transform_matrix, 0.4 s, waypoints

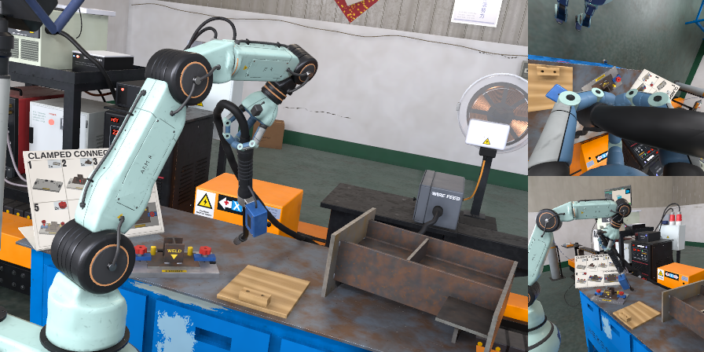R 423 -69 1330, -21 50 -84, 33 85 42, 0, tips 0 -8 133, 4 2 132, -6 1 132. Base. Camera -810 -604 1624, 91 32 -26, 36 -92 13
matrix: -0.920 0.328 -0.212 0.423 0.188 0.848 0.495 -0.069 0.343 0.416 -0.842 1.330; gripper: 0.000; thumb: 0.000 -0.008 0.133; index: 0.004 0.002 0.132; middle: -0.006 0.001 0.132
base: 0.000 0.000 0.000

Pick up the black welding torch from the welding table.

matrix: -0.917 0.335 -0.216 0.405 0.187 0.839 0.511 -0.054 0.352 0.428 -0.832 1.329; gripper: 0.010; thumb: 0.000 0.008 0.121; index: -0.013 -0.007 0.115; middle: 0.013 -0.008 0.115
